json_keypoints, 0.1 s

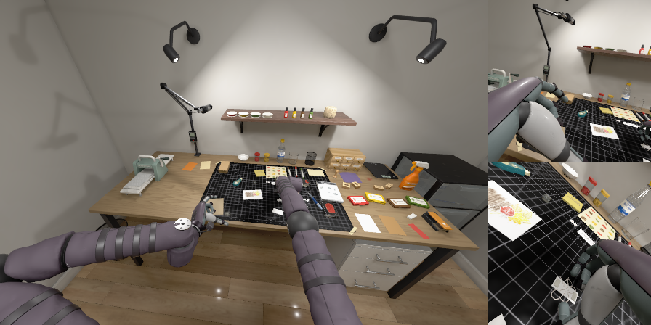R 852 -145 -2, -1 0 -100, 98 20 -1, 26, tips 15 12 122, 15 71 122, 6 35 80, -8 32 71, -22 32 63. L 541 172 219, 65 -50 -57, -75 -54 -38, 82, tips 15 25 137, 15 -109 141, 7 -35 80, -9 -32 70, -22 -32 63. Camera 62 11 792, 83 9 -54, 11 -99 0
{"right": {"points": [853.7, -144.6, 118.4, 829.6, -149.2, -1.4, 875.1, -140.1, -1.9], "thumb": [14.8, 11.9, 122.0], "index": [15.3, 71.4, 122.2], "middle": [6.2, 35.1, 80.3], "ring": [-8.5, 32.2, 70.5], "little": [-21.9, 32.0, 62.6]}, "left": {"points": [464.0, 232.5, 287.5, 503.0, 144.8, 199.3, 579.9, 199.5, 237.7], "thumb": [15.1, 24.7, 137.3], "index": [15.2, -109.4, 140.5], "middle": [6.6, -34.8, 80.0], "ring": [-9.1, -32.3, 70.4], "little": [-22.1, -31.8, 62.6]}}

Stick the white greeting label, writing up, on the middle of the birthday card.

{"right": {"points": [853.8, -144.8, 114.3, 829.8, -149.5, -5.4, 875.1, -140.3, -6.0], "thumb": [14.7, 12.5, 121.9], "index": [15.3, 72.0, 123.0], "middle": [6.2, 35.1, 80.2], "ring": [-8.4, 32.2, 70.6], "little": [-21.9, 32.0, 62.5]}, "left": {"points": [463.8, 232.4, 287.4, 503.0, 144.8, 199.2, 579.9, 199.6, 237.9], "thumb": [15.0, 24.4, 137.4], "index": [15.7, -109.3, 140.6], "middle": [6.5, -34.8, 79.9], "ring": [-9.1, -32.3, 70.3], "little": [-22.2, -31.8, 62.5]}}
